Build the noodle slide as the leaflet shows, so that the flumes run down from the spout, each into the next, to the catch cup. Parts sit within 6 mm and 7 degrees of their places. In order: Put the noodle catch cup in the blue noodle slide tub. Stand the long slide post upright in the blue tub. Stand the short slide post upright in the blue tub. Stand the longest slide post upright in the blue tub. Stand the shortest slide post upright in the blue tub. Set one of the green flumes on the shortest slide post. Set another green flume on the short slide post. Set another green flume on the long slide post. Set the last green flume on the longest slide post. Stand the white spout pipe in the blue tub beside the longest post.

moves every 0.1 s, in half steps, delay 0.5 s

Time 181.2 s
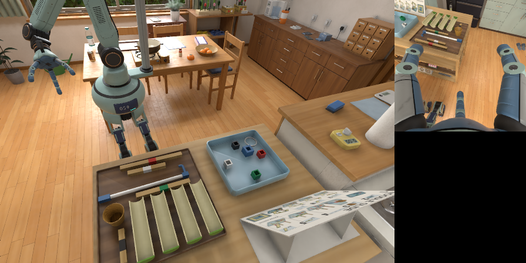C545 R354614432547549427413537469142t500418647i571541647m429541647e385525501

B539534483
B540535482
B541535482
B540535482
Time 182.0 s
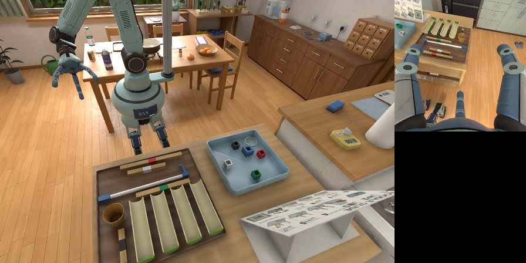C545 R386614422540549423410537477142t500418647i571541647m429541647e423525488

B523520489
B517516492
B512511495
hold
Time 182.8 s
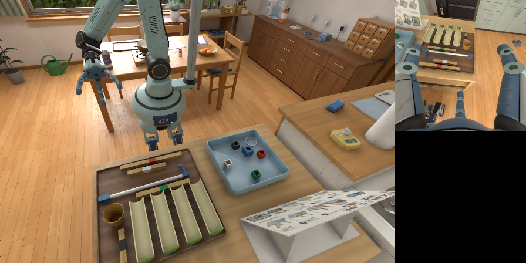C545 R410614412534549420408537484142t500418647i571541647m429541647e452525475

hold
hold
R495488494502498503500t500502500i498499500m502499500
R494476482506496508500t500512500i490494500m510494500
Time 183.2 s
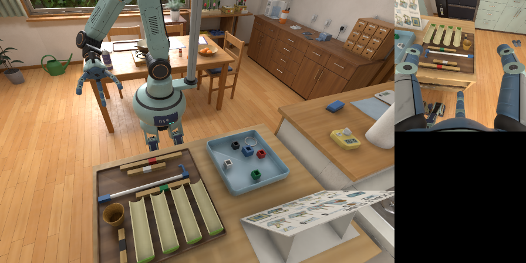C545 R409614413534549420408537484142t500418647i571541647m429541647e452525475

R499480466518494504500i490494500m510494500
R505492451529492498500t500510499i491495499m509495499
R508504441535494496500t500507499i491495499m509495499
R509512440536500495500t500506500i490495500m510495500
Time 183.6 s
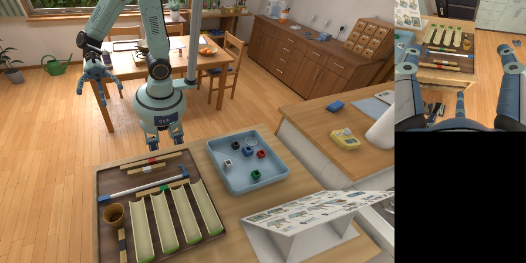C545 R409613412534550420408536483142t500419647i570541647m430541647e453525475

R513516437538504496500t500506500i489494500m511494500
R515522433537506499500t500506500i489494500m511494500
R515526428536510500500t500507500i490494500m510494500
R516530422532514503500t500508500i490494500m510494500
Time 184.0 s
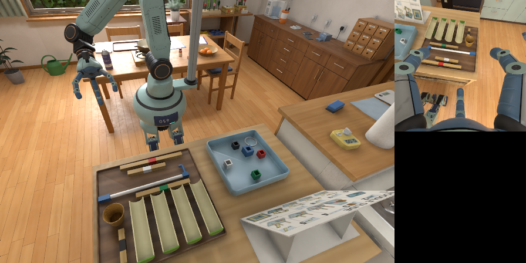C545 R410611402538564433409539486118t500432646i558533647m442533647e454525474

R520534414530518507500t500508500i490494500m510494500
R526536409527522509500t500509500i490494500m510494500
R531540406523526510500t500509500i490494500m510494500
R532542407518528511500t500511500i490494500m510494500
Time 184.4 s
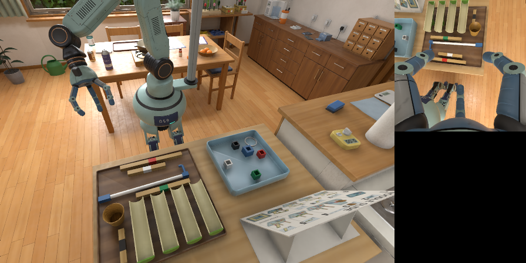C545 R413616388536580453409542502093t500440646i545526647m455526646e449526468

R534546409513528510500t500512500i490494500m510494500
R536550412508530511500t500512500i490494500m510494500
R537558416506532511500t500512500i491495500m509495500
R535564420504534509500t500512500i495497500m505497500
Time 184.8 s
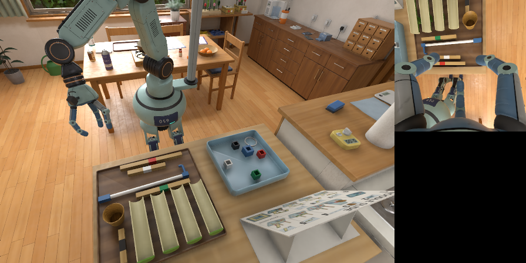C545 R417623371527590465409535521072t500450646i535520647m465520647e446529459

R528576428503534508500t500512500i496498500m504498500
R518584438500534507500t500502499i495497498m505497498
R505584454499534506500t500510496i484491492m516491492
R495580471501530504500t500504499i496497498m504498498
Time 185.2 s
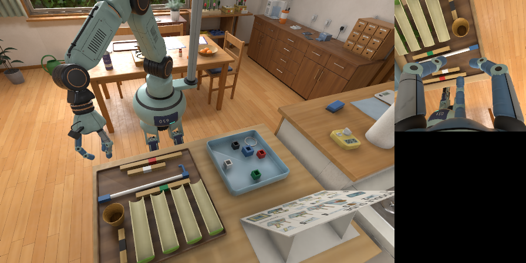C545 R425635349510595471415524546041t500466647i522513647m478513647e446538440

R493558485501520502500t500512497i490494495m510494495
R492530493501510502500t500499502i508505504m492505504
Rt500501500i501501501m499500501
R497504502t500496502i509505504m491505504
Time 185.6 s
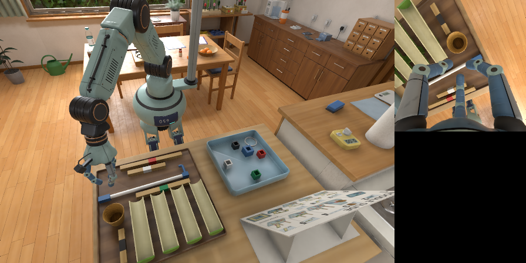C545 R429650336500596471426519564027t500474646i517510646m483510646e448546429

hold
Rt500498502m495503502
hold
hold
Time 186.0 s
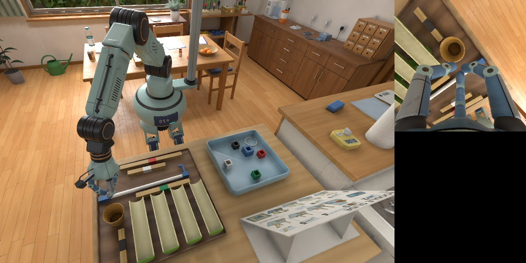C545 R428661332494596473435517574016t500481645i513507644m487507644e448554421

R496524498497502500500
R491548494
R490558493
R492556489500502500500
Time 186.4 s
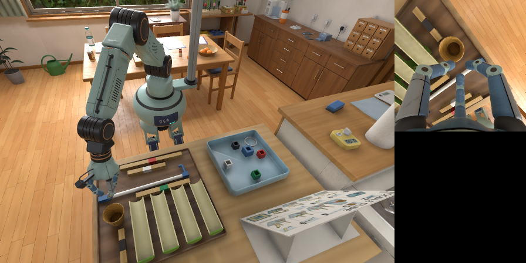C545 R428661333494596473435517574025t500479647i518510646m482510646e448554421

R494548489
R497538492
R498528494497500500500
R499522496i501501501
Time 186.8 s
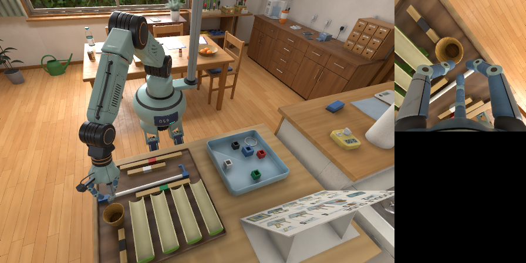C545 R426669332494596472435518574026t500479647i518510646m482510646e447558417

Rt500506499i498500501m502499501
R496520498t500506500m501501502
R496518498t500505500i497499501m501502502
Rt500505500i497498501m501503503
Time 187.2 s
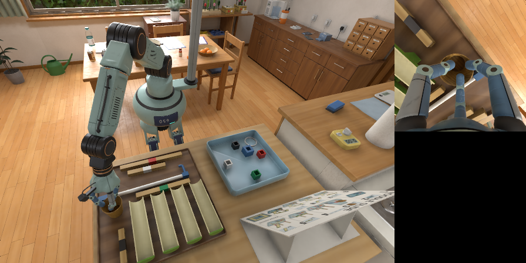C545 R425677330494596471436519575023t500479647i516509645m484509645e446563413

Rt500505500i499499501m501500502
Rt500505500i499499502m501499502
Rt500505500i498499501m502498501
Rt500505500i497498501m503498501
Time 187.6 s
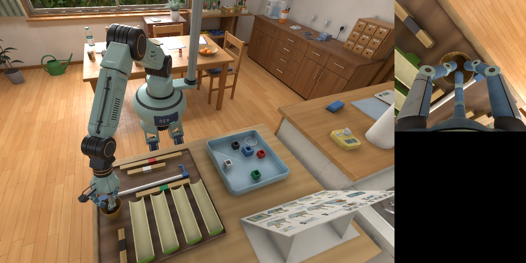C545 R425678329494596472436518575012t500485647i512508645m490505645e445564413

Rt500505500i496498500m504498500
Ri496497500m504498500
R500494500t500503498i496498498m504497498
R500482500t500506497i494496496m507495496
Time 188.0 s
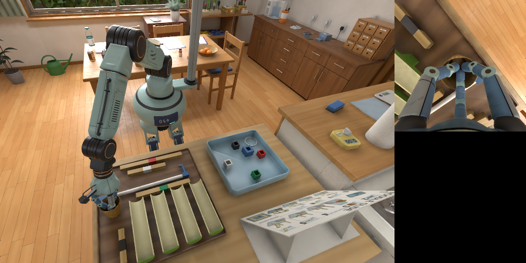C545 R425679329494596471436519575004t500491647i509505647m492505646e445564412

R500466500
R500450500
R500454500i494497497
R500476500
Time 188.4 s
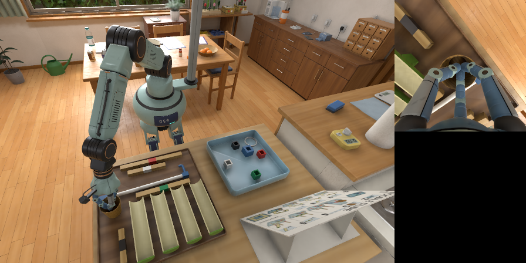C545 R425679329494596471436519574000t500493648i507504648m493504648e445564413

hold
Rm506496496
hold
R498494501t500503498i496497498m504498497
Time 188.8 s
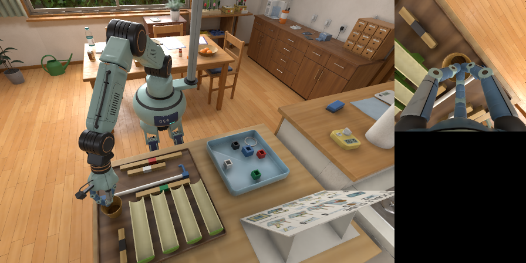C545 R425670329494595471436519574000t500493647i507504647m494504648e446559416

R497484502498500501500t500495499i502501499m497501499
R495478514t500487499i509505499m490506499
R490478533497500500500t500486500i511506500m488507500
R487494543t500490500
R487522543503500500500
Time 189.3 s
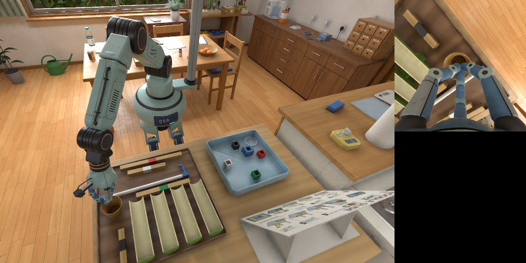C545 R425669329494596471436519575000t500494647i507504647m494504647e446559416

R490534533t500499500m498500500
R495526516503500500500
R499514506
hold
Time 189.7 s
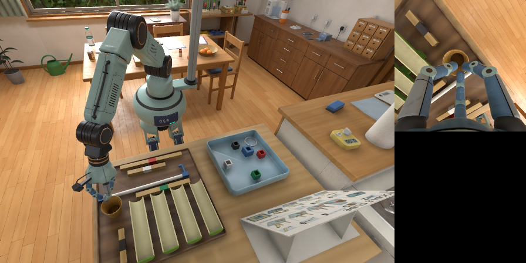C545 R424665333494595469436520574016t500483646i513508646m487508646e446555420

hold
R500500500
hold
hold
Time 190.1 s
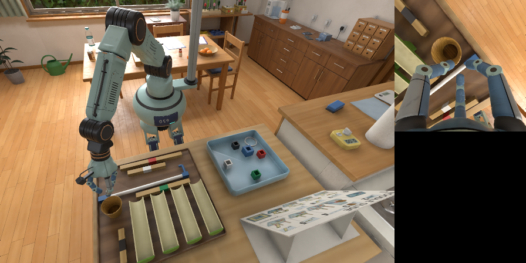C545 R422670340494595471436518575027t500479647i518510647m481510647e445554421

R498516494
R497532487
R499534486
R500528490
R498522494
R499518496
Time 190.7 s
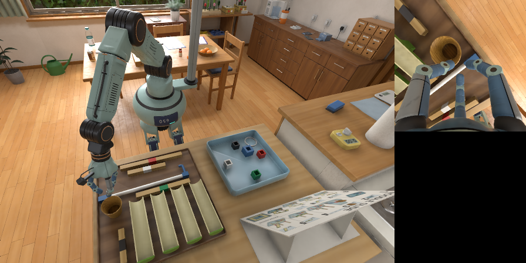C545 R421671340494595471436518575027t500479647i518510647m481510647e445555420

hold
R500502500
Rt500505500i495497500m505498500
hold
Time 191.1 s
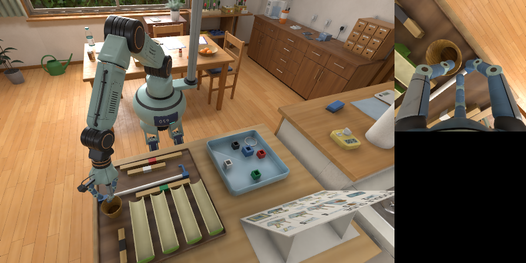C545 R421677337494596471436518575027t500479647i518510647m481510647e444559417

Rt500505500i495497500m505498500
Rt500505500i495497500m505497500
Rt500505500i495497500m505497500
Rt500505500i495497500m505497500
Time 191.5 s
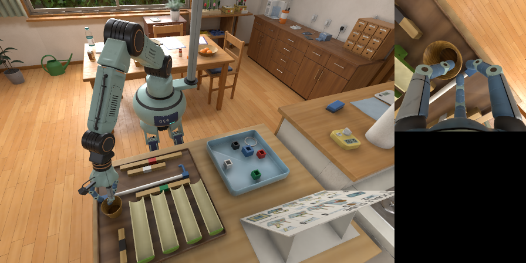C545 R421680337494596471436518575027t500479647i518510647m481510647e444560415

Rt500505500i494497500m505497500
Rt500505500i494497500m505497500
Rt500500499i499499499m505497500
Rt500504498i495495496m505497497
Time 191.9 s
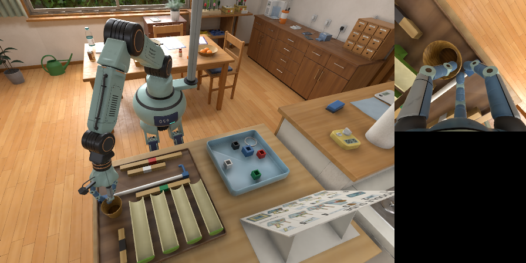C545 R421680337494596471436518575013t500486647i512507647m488507647e444560415

Rt500510495i489492492m510493493
Rt500515492i483490488m514491488
Rt500515492i483490488m514490489
R500490500m515490489
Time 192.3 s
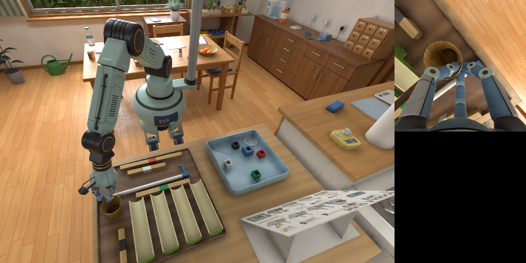C545 R421680337494596471436518575004t500489648i507505648m492505648e444560415

R499474498
R499456498
R500448500
R500464500
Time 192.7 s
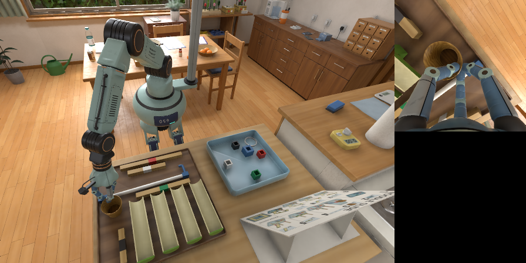C545 R421680337494596471436518575000t500490647i506504646m494504646e444560415

hold
hold
hold
R502486496497500500500
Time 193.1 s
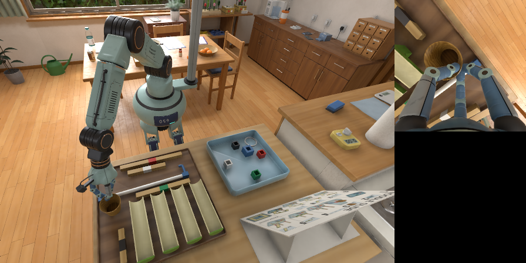C545 R421673337494596471436518575000t500491646i505504646m494504646e444556419

R506470495496498501500
R524454502494494502500
R544446509494490502500
R565450523496486501500
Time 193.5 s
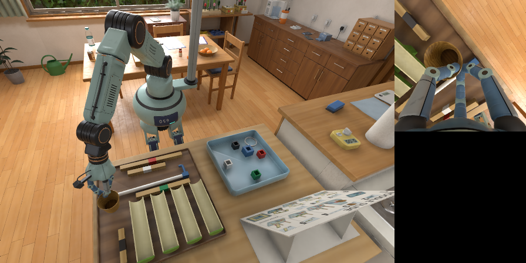C545 R421670337494596471436518575000t500491646i505504646m494504646e444555419

R584460537500482500500
R591470544502480499500
R592478545503480498500
R592486545504478499500
